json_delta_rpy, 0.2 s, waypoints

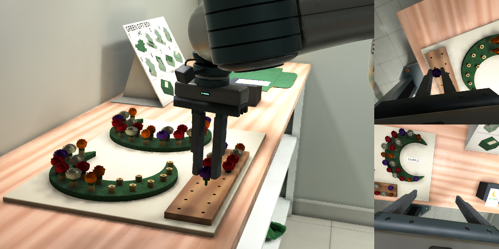R 515 -300 1103, 0 0 -100, 0 -100 0, 128. L 408 298 953, 0 0 -100, 98 -19 0, 27. Base. Camera 178 1230 1317, 27 -92 -28, -96 -29 4

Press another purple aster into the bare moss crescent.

{"right": {"position": {"x": 0.4, "y": -0.1, "z": -0.2}}, "left": {"position": {"x": 93.2, "y": 8.8, "z": 16.5}, "rotation": {"roll": 0.0, "pitch": 0.1, "yaw": -12.2}, "grip": 0.00}, "base": {"forward": -0.5, "left": 0.0, "turn_left": 0.0}}
